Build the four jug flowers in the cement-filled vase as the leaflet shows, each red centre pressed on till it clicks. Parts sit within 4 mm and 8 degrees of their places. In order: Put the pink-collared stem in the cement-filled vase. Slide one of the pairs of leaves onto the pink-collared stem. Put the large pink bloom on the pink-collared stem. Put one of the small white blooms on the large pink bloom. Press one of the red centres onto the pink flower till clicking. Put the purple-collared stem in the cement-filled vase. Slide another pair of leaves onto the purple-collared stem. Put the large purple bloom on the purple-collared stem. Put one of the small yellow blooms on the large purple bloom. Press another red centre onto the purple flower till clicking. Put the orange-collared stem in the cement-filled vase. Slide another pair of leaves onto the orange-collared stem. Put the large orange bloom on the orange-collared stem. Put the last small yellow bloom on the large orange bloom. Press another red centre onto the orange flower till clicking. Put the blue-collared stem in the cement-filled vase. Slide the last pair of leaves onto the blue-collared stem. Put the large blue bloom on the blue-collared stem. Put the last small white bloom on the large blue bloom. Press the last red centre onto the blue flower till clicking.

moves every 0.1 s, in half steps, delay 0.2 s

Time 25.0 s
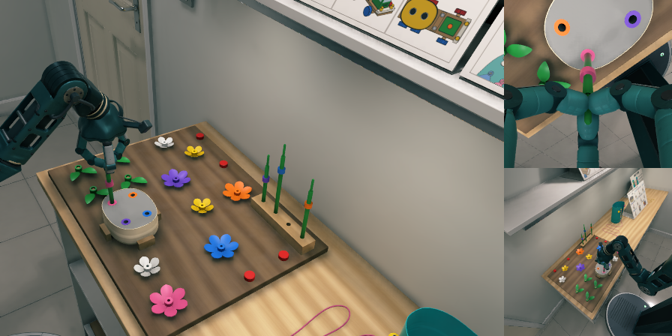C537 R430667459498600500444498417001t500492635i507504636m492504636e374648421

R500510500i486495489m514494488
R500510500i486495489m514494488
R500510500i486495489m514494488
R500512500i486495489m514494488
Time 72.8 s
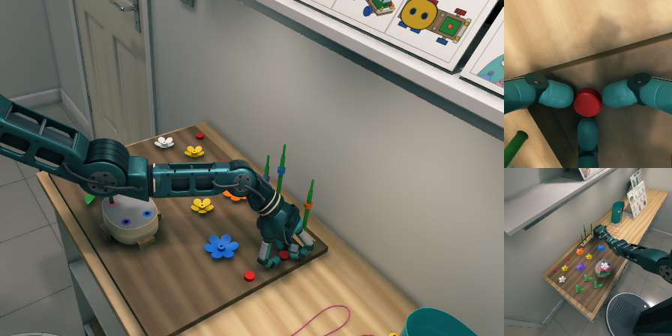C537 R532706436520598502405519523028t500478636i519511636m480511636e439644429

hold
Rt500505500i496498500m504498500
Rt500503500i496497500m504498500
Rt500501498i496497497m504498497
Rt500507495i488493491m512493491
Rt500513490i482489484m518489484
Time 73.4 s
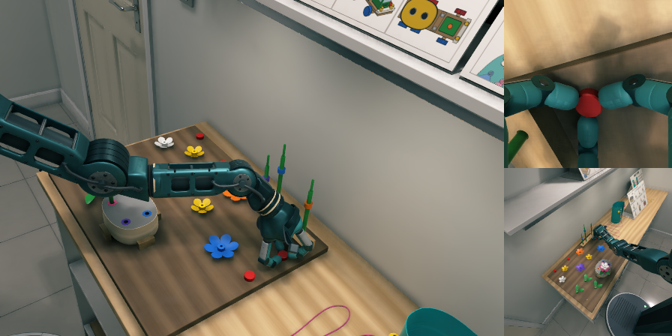C537 R532706436520598502405519523020t500482636i516509637m484510637e439644429

Rt500514490i481489483m519489484
R497494500
R494478499
R494466499
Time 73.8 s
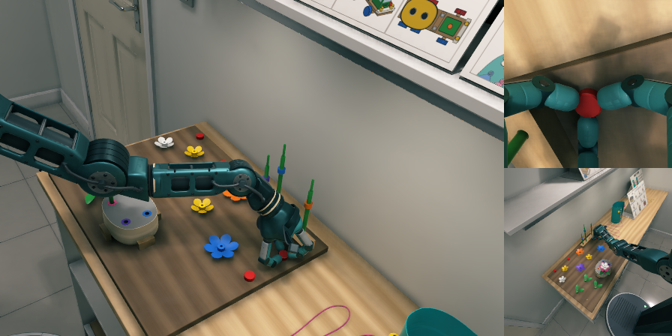C537 R532706436520598502405519523019t500483635i515509636m484509636e439644429

R493466500
R494476499
R498488501
hold
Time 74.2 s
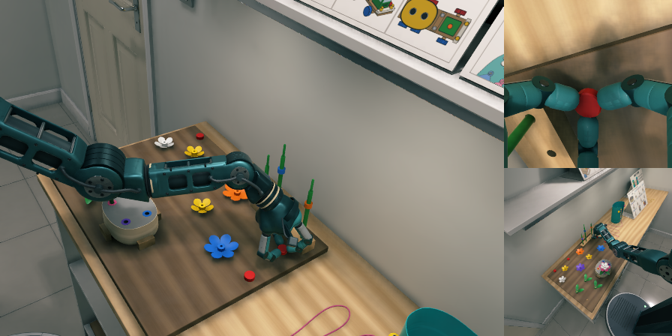C537 R530700436520598502405519523019t500483635i515509636m484509636e437646429

hold
R500496500
R500488500e499494498
R499480498e499482498
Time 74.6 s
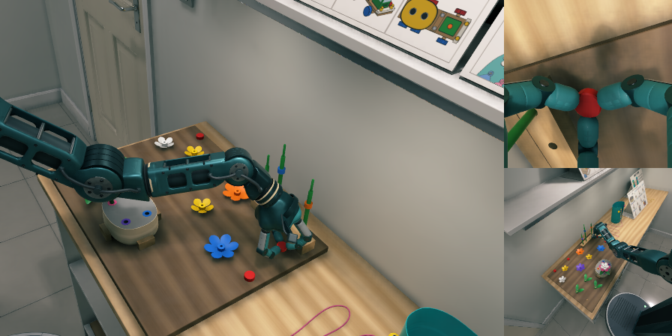C537 R530699436520598502405519523019t500483635i515509636m484509636e437647429

R499470498e499468498
R500460500e499460498
R500452500e500458500
R500450500e500458500
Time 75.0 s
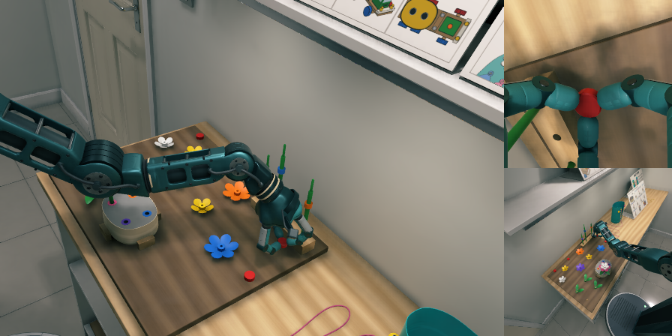C537 R530695436520598502405519523019t500483635i515509636m484509636e437643429

R500454500e500460500
R500460500e500462500
R500462500e499462498
R500460500e499460498
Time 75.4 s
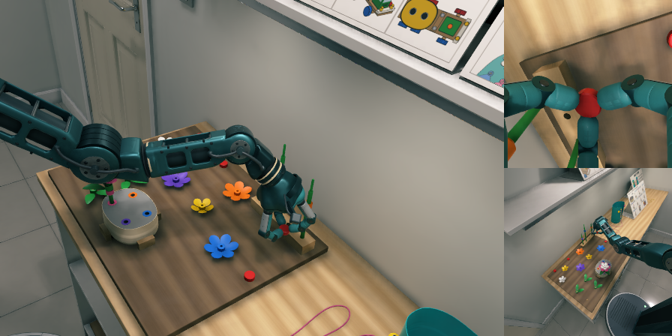C537 R530684436520598502405519523019t500483635i515509636m484509636e437634429

R500462500e500460500
R500462500e500460500
R500460500e500460500
R500460500e500460500
